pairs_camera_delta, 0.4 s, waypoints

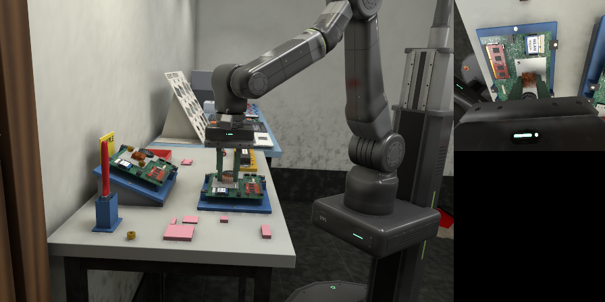R 2 60 857, -4 97 23, -100 -4 1, 26. Camera 309, 4 -97 -24

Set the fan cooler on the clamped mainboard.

position x=-1 y=+2 z=+0 rotation rx=-0.2 ry=+0.0 rz=+0.3 grip=+15
